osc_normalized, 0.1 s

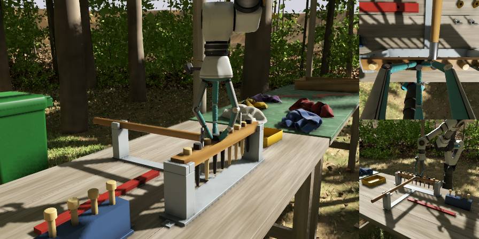R 308 -530 152, 0 0 -100, -99 -15 0, 17, tips 0 -16 200, 12 7 200, -13 7 200. Base. Camera 636 206 369, -29 -93 -21, -95 30 -1

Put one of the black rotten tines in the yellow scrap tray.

[0.004, -0.005, 0.142, 0.000, 0.000, 0.000, 1.00, 0.000, 0.041, -0.013, -0.040, -0.027, -0.018, 0.043, -0.022, -0.018, 0.000, 0.000, 0.000]
